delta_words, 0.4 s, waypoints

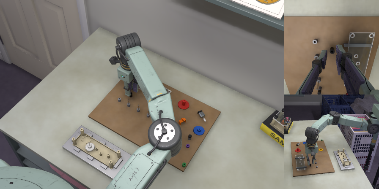R -39 1093 856, 0 100 0, 55 0 84, 21. Base. Camera 1148, 0 80 61, 100 -1 0

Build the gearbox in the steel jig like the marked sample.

R down 17 away 1 B500500500
